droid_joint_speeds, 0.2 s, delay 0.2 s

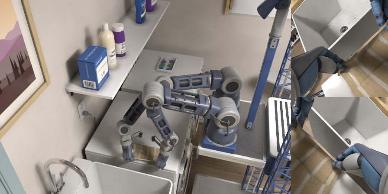R joints -18 86 31 56 -13 46 -59, 656 217 17, -20 -33 -92, -11 94 -32, 0, tips 13 33 105, 18 41 105, 2 40 106, -11 38 103. L joints 17 66 5 136 28 -40 53, 505 217 17, 18 -36 -92, -4 -93 35, 0, tips 13 -33 105, 18 -40 105, 3 -38 105, -11 -39 102. Torso joints 733. Camera 259 1223 1377, 23 -73 -64, -96 -29 -1

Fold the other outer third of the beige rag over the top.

[0.06, -0.05, 0.05, 0.05, 0.02, 0.03, -0.04, 1.00, 0.000, 0.000, 0.000, 0.000, 0.000, 0.000, 0.000, 0.000, 0.000, 0.000, 0.000, 0.000, -0.07, -0.10, -0.04, 0.05, 0.10, 0.05, -0.03, 0.99, 0.000, 0.000, 0.000, 0.000, 0.000, 0.000, 0.000, 0.000, 0.000, 0.000, 0.000, 0.000, 0.000]
